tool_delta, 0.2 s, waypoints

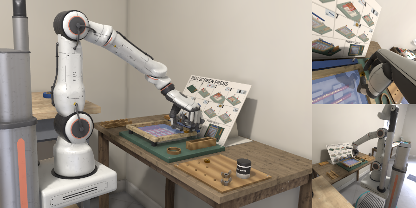R 143 403 1405, 2 100 -1, 98 -2 -20, 13, tips 25 42 155, 25 90 156, 9 62 105, -14 57 94, -31 55 85. Base. Camera 455, 1 20 98, 100 -3 0

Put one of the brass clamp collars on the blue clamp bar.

R500500500500500500493t500506500i500495500m500500500r500500500l501500499 B500500500
